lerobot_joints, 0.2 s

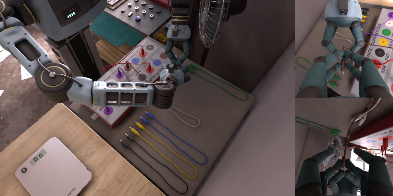R joints 77 12 -93 56 -36 63 -9, 505 102 119, -30 82 -50, -89 -42 -15, 44, tips 19 -30 131, 19 30 131, -19 8 127, -19 -8 126. L joints 104 60 -113 120 -94 40 -97, 491 118 145, 36 -49 -80, -90 -42 -15, 0, tips 19 6 130, 19 -7 130, -19 -14 131, -19 10 131. Torso joints 732. Base. Camera 745 -328 751, -34 35 -87, 77 64 -4
{"right_j1.pos": 76.7, "right_j2.pos": 12.3, "right_j3.pos": -92.5, "right_j4.pos": 55.8, "right_j5.pos": -35.6, "right_j6.pos": 62.9, "right_j7.pos": -8.6, "right_grip.pos": 40, "right_thumb_x.pos": 18.6, "right_thumb_y.pos": -29.9, "right_thumb_z.pos": 131.1, "right_index_x.pos": 18.6, "right_index_y.pos": 30.4, "right_index_z.pos": 131.2, "right_middle_x.pos": -18.6, "right_middle_y.pos": 8.5, "right_middle_z.pos": 126.7, "right_ring_x.pos": -18.6, "right_ring_y.pos": -8.4, "right_ring_z.pos": 126.0, "left_j1.pos": 104.3, "left_j2.pos": 60.1, "left_j3.pos": -113.2, "left_j4.pos": 119.7, "left_j5.pos": -93.6, "left_j6.pos": 40.1, "left_j7.pos": -97.5, "left_grip.pos": 0, "left_thumb_x.pos": 18.9, "left_thumb_y.pos": 6.2, "left_thumb_z.pos": 130.2, "left_index_x.pos": 18.6, "left_index_y.pos": -6.8, "left_index_z.pos": 130.3, "left_middle_x.pos": -18.6, "left_middle_y.pos": -13.7, "left_middle_z.pos": 130.9, "left_ring_x.pos": -18.6, "left_ring_y.pos": 9.9, "left_ring_z.pos": 130.9, "t1.pos": 732.0, "forward.pos": 0.0, "left.pos": 0.0, "turn_left.pos": 0.0}

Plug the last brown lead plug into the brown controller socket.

{"right_j1.pos": 76.7, "right_j2.pos": 12.4, "right_j3.pos": -92.5, "right_j4.pos": 55.9, "right_j5.pos": -35.6, "right_j6.pos": 62.9, "right_j7.pos": -8.5, "right_grip.pos": 39, "right_thumb_x.pos": 18.6, "right_thumb_y.pos": -29.7, "right_thumb_z.pos": 131.0, "right_index_x.pos": 18.6, "right_index_y.pos": 30.1, "right_index_z.pos": 131.2, "right_middle_x.pos": -18.6, "right_middle_y.pos": -8.1, "right_middle_z.pos": 117.1, "right_ring_x.pos": -18.6, "right_ring_y.pos": 8.0, "right_ring_z.pos": 116.3, "left_j1.pos": 106.1, "left_j2.pos": 63.3, "left_j3.pos": -112.3, "left_j4.pos": 121.9, "left_j5.pos": -91.4, "left_j6.pos": 42.4, "left_j7.pos": -99.3, "left_grip.pos": 0, "left_thumb_x.pos": 18.9, "left_thumb_y.pos": 10.2, "left_thumb_z.pos": 130.2, "left_index_x.pos": 18.6, "left_index_y.pos": -9.9, "left_index_z.pos": 130.3, "left_middle_x.pos": -18.6, "left_middle_y.pos": -12.7, "left_middle_z.pos": 129.9, "left_ring_x.pos": -18.6, "left_ring_y.pos": 9.9, "left_ring_z.pos": 129.9, "t1.pos": 732.0, "forward.pos": -0.1, "left.pos": 0.0, "turn_left.pos": 0.0}
